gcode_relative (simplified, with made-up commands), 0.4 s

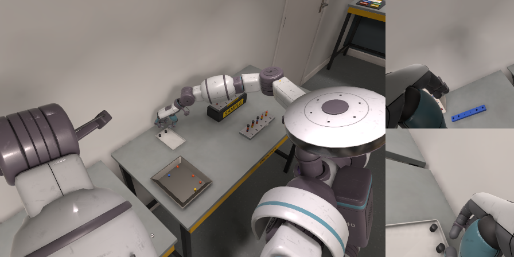R 886 -232 37, 7 5 -100, 82 56 9, 6, tips 24 39 133, 26 77 136, 9 54 92. L 503 516 674, 0 0 -100, -100 0 0, 119, tips 21 14 152, 30 -130 154, 6 -130 154. Base. Camera 100 610 1130, 41 -59 -70, -83 -56 -2

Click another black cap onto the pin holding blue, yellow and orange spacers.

T1 G91 G1 X2.8 Y2.8 Z-2.5 A0.0 B0.4 C0.6 S6.4
